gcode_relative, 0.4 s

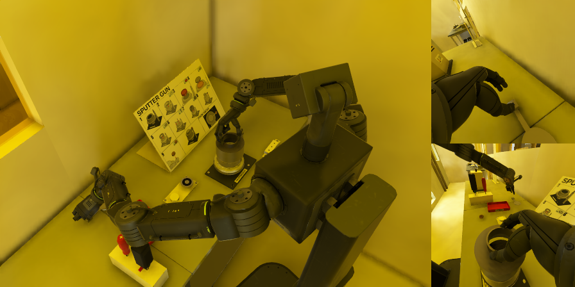R 447 -92 191, -56 28 -78, 44 90 0, 52, tips 12 7 104, 20 71 105, 5 72 105, -8 36 47, -18 35 43. L 618 463 69, 40 5 -91, 11 -99 0, 36, tips 12 -15 104, 20 -63 105, 5 -64 105, -8 -33 56, -18 -33 50. Base. Camera -237 588 1249, 50 -44 -75, -66 -75 0

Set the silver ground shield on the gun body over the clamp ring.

T1 G91 G1 X-0.2 Y0.6 Z-29.7 A-0.3 B-0.3 C0.0 S37.7
T2 G91 G1 X0.0 Y0.0 Z0.0 A0.0 B0.0 C0.0 S36.0
